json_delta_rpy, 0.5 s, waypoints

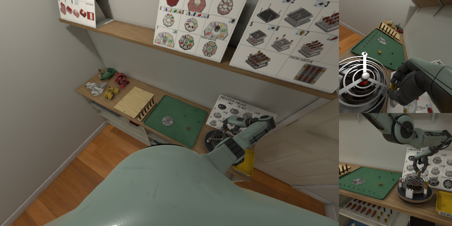R 446 -497 1012, 1 0 -100, 78 63 1, 16, tips 20 37 148, 30 74 150, 8 72 149, -14 52 67. Base. Camera 101 -8 1807, 56 -5 -83, -10 -100 0

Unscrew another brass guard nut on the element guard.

{"arm": {"position": {"x": 0.1, "y": 1.8, "z": -0.2}, "rotation": {"roll": 0.1, "pitch": 0.5, "yaw": 1.0}, "grip": 0.02, "thumb": {"thumb_x": -0.6, "thumb_y": 7.0, "thumb_z": -2.0}, "index": {"index_x": 0.0, "index_y": -3.1, "index_z": -1.0}, "middle": {"middle_x": 0.0, "middle_y": -2.0, "middle_z": -1.0}, "ring": {"ring_x": 0.0, "ring_y": 0.1, "ring_z": 0.0}}, "base": {"forward": 0.2, "left": 0.0, "turn_left": 0.0}}
